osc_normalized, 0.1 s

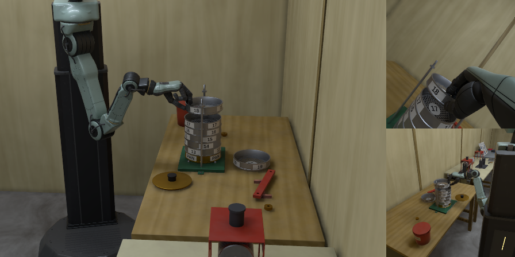R 362 443 269, 6 58 -81, 9 81 58, 2, tips 19 43 148, 31 64 150, 8 66 149, -13 52 67. Base. Camera 2535 28 985, -92 19 -35, 20 98 0

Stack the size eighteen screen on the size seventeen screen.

[0.000, -0.003, -0.002, 0.000, 0.000, 0.000, 1.00, 0.000, 0.000, 0.000, 0.000, 0.000, 0.000, 0.000, 0.000, 0.000, 0.000, 0.000, 0.000, 0.000, 0.000, 0.000]
